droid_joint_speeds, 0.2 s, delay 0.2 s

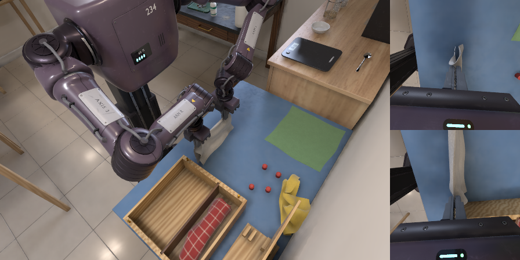R joints 71 8 -113 108 -70 -26 98, 257 9 109, 0 1 -100, 100 0 0, 2. L joints 51 56 -93 124 -70 -38 62, 262 186 110, 0 0 -100, 100 0 0, 2. Torso joints 866. Base. Camera 647 -332 901, -45 39 -80, 75 65 -10

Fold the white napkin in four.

[0.09, -0.05, 0.01, 0.18, -0.07, 0.04, 0.23, 1.00, 0.02, 0.04, 0.00, 0.22, -0.16, -0.03, 0.23, 0.99, 0.000, 0.000, 0.000, 0.00]
